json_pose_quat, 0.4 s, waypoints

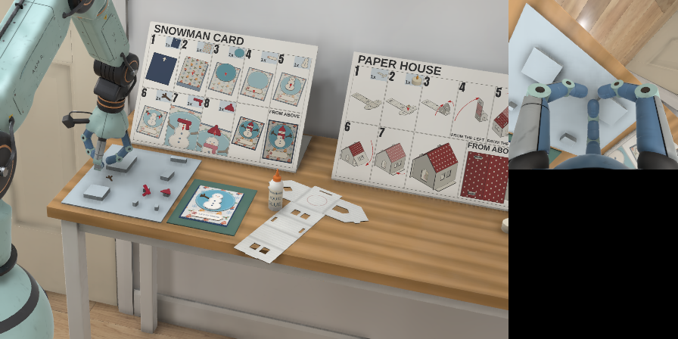R 477 221 34, -7 15 -99, 87 50 1, 17, tips 0 -18 132, 14 8 132, -14 8 132. Base. Camera -719 -980 1014, 72 47 -50, 57 -82 5
{"arm": {"position": [0.477, 0.221, 0.034], "rotation": [0.070, -0.499, -0.863, -0.046], "gripper": 0.017, "thumb": [0.000, -0.018, 0.132], "index": [0.014, 0.008, 0.132], "middle": [-0.014, 0.008, 0.132]}, "base": [0.000, 0.000, 0.000]}

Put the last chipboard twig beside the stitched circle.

{"arm": {"position": [0.478, 0.217, 0.036], "rotation": [0.050, -0.183, -0.981, -0.033], "gripper": 0.018, "thumb": [0.000, -0.017, 0.133], "index": [0.015, 0.009, 0.132], "middle": [-0.014, 0.009, 0.133]}}
